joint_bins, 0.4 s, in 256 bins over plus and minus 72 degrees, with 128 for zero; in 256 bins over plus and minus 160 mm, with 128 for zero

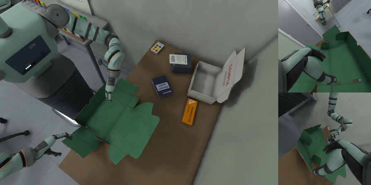R joints 45 73 -20 108 129 -74 -45, 513 -235 941, 39 15 -91, -7 99 13, 60, tips 12 3 105, 18 76 105, 3 76 105. L joints 58 37 -23 104 103 -100 20, 524 77 915, -2 -9 -100, -41 91 -7, 62, tips 13 -3 104, 17 -78 106, 4 -77 105. Torso joints 178. Base. Camera 806 -107 1574, -22 37 -90, 85 53 1

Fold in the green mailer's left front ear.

163 111 97 117 125 111 166 189 128 128 128 128 128 128 128 128 128 125 140 136 132 160 114 106 190 128 129 128 128 130 128 128 130 128 128 128 128 128
